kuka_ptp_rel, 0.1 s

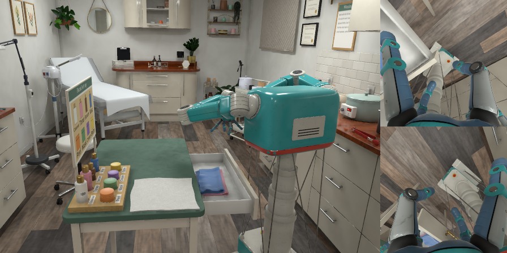R joints 98 37 -90 117 94 -72 -74, 345 -59 888, -1 0 -100, -99 13 1, 50, tips 0 -32 123, 96 0 108, 0 31 123, -92 0 112. L joints 59 45 -51 127 -101 106 79, 350 165 889, -1 0 -100, 99 -13 -1, 49, tips 0 31 123, 96 0 109, 0 -31 123, -95 0 109. Torso joints 399. Base. Camera -1119 1025 1426, 88 -37 -29, -38 -92 2

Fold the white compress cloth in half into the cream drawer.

R: PTP_REL {A1 0.03, A2 -0.29, A3 0.01, A4 -0.38, A5 0.12, A6 -0.09, A7 -0.11}
R: GRIP(49.8)
L: PTP_REL {A1 -0.18, A2 0.25, A3 0.10, A4 -0.06, A5 -0.01, A6 -0.17, A7 -0.34}
L: GRIP(49.4)
SET_base({forward -17.8, left 0.0, turn_left 0.02})
